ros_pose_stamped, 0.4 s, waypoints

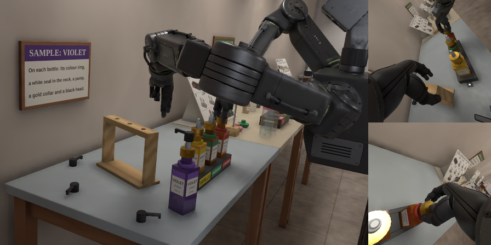R 428 -91 970, 0 0 -100, 65 -76 0, 28, tips 10 19 104, 21 58 105, 5 62 105, -9 36 47, -18 35 43. L 485 206 1032, 0 0 -100, -43 90 0, 46, tips 13 -10 105, 20 -69 106, 5 -69 106, -8 -34 56, -18 -33 50. Base. Camera 14 1080 1249, 41 -88 -24, -89 -44 9
right_pose: {position: {x: 0.4280, y: -0.0910, z: 0.9699}, orientation: {x: 0.937, y: 0.349, z: -0.001, w: 0.002}}
right_gripper: {position: 0.0284}
right_thumb: {thumb_x: 0.0096, thumb_y: 0.0188, thumb_z: 0.1042}
right_index: {index_x: 0.0207, index_y: 0.0576, index_z: 0.1050}
right_middle: {middle_x: 0.0053, middle_y: 0.0620, middle_z: 0.1053}
right_ring: {ring_x: -0.0088, ring_y: 0.0358, ring_z: 0.0469}
right_little: {little_x: -0.0183, little_y: 0.0351, little_z: 0.0429}
left_pose: {position: {x: 0.4845, y: 0.2059, z: 1.0320}, orientation: {x: 0.221, y: -0.975, z: 0.000, w: 0.000}}
left_gripper: {position: 0.0460}
left_thumb: {thumb_x: 0.0126, thumb_y: -0.0101, thumb_z: 0.1047}
left_index: {index_x: 0.0203, index_y: -0.0689, index_z: 0.1057}
left_middle: {middle_x: 0.0052, middle_y: -0.0685, middle_z: 0.1056}
left_ring: {ring_x: -0.0079, ring_y: -0.0340, ring_z: 0.0557}
left_little: {little_x: -0.0182, little_y: -0.0331, little_z: 0.0496}
base: {forward: 0.0000, left: 0.0000, turn_left: 0.000}

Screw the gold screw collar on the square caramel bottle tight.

right_pose: {position: {x: 0.4270, y: -0.0912, z: 0.9696}, orientation: {x: 0.938, y: 0.346, z: -0.001, w: 0.002}}
right_gripper: {position: 0.0346}
right_thumb: {thumb_x: 0.0084, thumb_y: 0.0155, thumb_z: 0.1043}
right_index: {index_x: 0.0206, index_y: 0.0613, index_z: 0.1051}
right_middle: {middle_x: 0.0049, middle_y: 0.0659, middle_z: 0.1054}
right_ring: {ring_x: -0.0090, ring_y: 0.0361, ring_z: 0.0466}
right_little: {little_x: -0.0178, little_y: 0.0342, little_z: 0.0437}
left_pose: {position: {x: 0.4846, y: 0.2051, z: 1.0320}, orientation: {x: 0.220, y: -0.975, z: -0.001, w: 0.000}}
left_gripper: {position: 0.0462}
left_thumb: {thumb_x: 0.0128, thumb_y: -0.0094, thumb_z: 0.1047}
left_index: {index_x: 0.0203, index_y: -0.0680, index_z: 0.1057}
left_middle: {middle_x: 0.0052, middle_y: -0.0687, middle_z: 0.1056}
left_ring: {ring_x: -0.0079, ring_y: -0.0340, ring_z: 0.0558}
left_little: {little_x: -0.0181, little_y: -0.0331, little_z: 0.0497}
base: {forward: 0.0004, left: 0.0000, turn_left: 0.000}
